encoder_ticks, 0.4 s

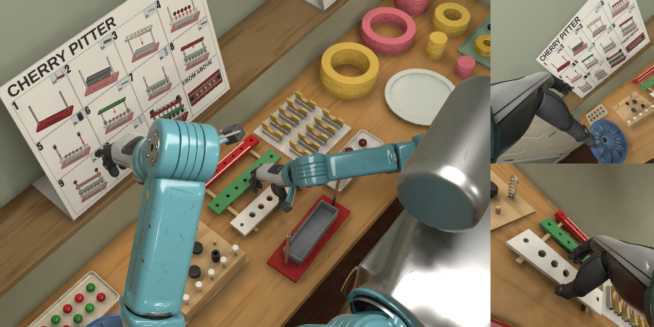R joints 31 21 -56 95 4 -74 59, 471 -101 36, 0 0 -100, 100 -4 0, 62, tips 16 8 125, 24 85 126, 6 86 126. L joints 125 54 -61 99 91 -115 44, 389 299 617, 0 0 -100, -100 0 0, 96, tips 15 12 123, 21 -106 124, 4 -106 125. Torso joints 439. Base. Camera -44 588 1383, 38 -44 -82, -76 -65 0
2404,2290,1405,3133,2094,1202,2722,62,16,8,125,24,85,126,6,86,126,3469,2661,1352,3171,3084,738,2552,96,15,12,123,21,-106,124,4,-106,125,439,0,0,2048

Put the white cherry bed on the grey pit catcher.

2397,2286,1402,3113,2084,1224,2726,59,16,10,125,24,82,126,6,83,126,3469,2662,1352,3171,3084,738,2552,96,15,12,123,21,-106,124,4,-106,125,439,0,0,2048
